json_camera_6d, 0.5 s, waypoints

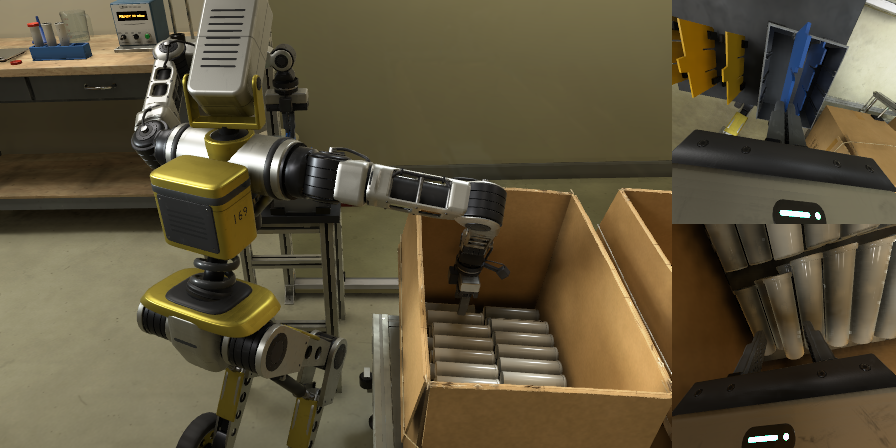R 329 207 1444, -2 79 61, -7 61 -79, 52. L -127 -253 1526, 4 85 52, 100 -2 -6, 2. Base. Camera 1483, -4 -86 -51
{"right": {"position": [0.329, 0.207, 1.444], "rotation": [0.998, 0.058, -0.039, -0.066, 0.612, -0.788], "gripper": 0.052}, "left": {"position": [-0.127, -0.253, 1.526], "rotation": [0.040, -0.521, 0.853, 0.998, -0.016, -0.056], "gripper": 0.002}, "base": [0.000, 0.000, 0.000]}

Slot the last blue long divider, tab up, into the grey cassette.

{"right": {"position": [0.329, 0.207, 1.444], "rotation": [0.998, 0.058, -0.039, -0.066, 0.613, -0.788], "gripper": 0.052}, "left": {"position": [-0.125, -0.213, 1.550], "rotation": [0.048, -0.521, 0.852, 0.998, -0.011, -0.064], "gripper": 0.000}, "base": [0.000, 0.000, 0.000]}
